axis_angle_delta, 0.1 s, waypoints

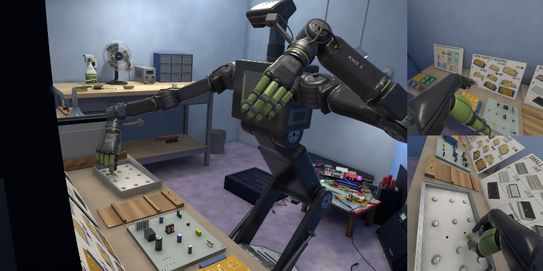R 570 -249 37, 0 0 -100, 59 81 0, 10, tips 15 29 124, 16 64 126, 7 44 75, -10 40 66, -22 39 60. L 438 329 388, 36 -42 -84, -76 -65 1, 96, tips 15 12 123, 21 -106 124, 4 -106 125, -13 -107 122, -28 -104 102. Base. Camera 919 828 513, -55 -78 -29, -82 56 5

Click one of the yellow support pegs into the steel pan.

right position: 0.1 -0.1 -0.5; gripper: 1.0; thumb: 0.0 0.0 0.0; index: 0.0 0.1 0.1; middle: 0.0 0.0 -0.1; ring: 0.0 0.0 0.0; little: 0.0 0.0 0.0
left position: 0.0 0.0 0.0; rotation: -0.08 -0.09 -0.99 0.4
base: 0.0 0.0 0.0
